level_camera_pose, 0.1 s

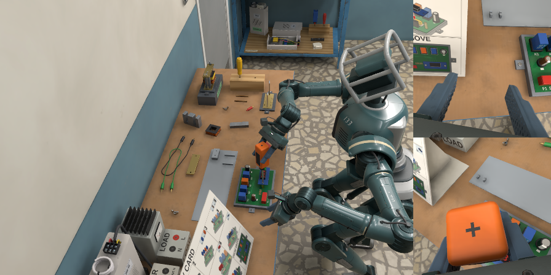R 87 1144 1123, -61 70 -36, -52 -1 85, 42. L 91 1224 895, -57 77 28, 44 0 90, 60. Base. Camera 1357, -7 67 74, 99 11 0
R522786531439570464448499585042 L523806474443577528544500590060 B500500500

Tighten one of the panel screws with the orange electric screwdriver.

R521788531438570464448499586032
